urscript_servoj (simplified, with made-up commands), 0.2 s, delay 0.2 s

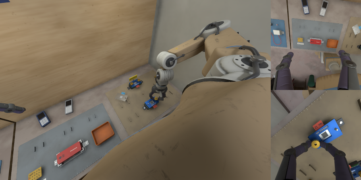R joints 84 70 -116 133 -67 -23 105, 213 -375 47, 0 0 -100, 72 70 0, 18, tips 0 -18 146, 0 16 145. L joints 138 22 -109 100 -84 43 -106, 358 198 373, 0 0 -100, 0 -100 0, 126, tips 0 75 146, 0 -74 147. Torso joints 569. Base. Head -42 54. Camera 71 -50 605, 43 -39 -82, -67 -75 0
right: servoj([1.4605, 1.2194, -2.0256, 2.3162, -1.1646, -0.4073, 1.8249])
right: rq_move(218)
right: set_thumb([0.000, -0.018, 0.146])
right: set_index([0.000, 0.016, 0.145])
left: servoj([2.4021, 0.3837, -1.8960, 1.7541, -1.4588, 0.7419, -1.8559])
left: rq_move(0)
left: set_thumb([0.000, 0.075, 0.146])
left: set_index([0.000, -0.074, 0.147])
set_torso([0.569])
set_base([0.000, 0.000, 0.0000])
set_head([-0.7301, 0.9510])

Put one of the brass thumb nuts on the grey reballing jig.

right: servoj([1.4376, 1.2298, -2.0068, 2.3052, -1.1550, -0.4058, 2.7497])
right: rq_move(248)
right: set_thumb([0.000, -0.010, 0.143])
right: set_index([0.000, 0.005, 0.141])
left: servoj([2.4002, 0.3845, -1.8954, 1.7565, -1.4572, 0.7397, -1.8532])
set_base([0.000, 0.000, 0.0002])
set_head([-0.7280, 0.9505])
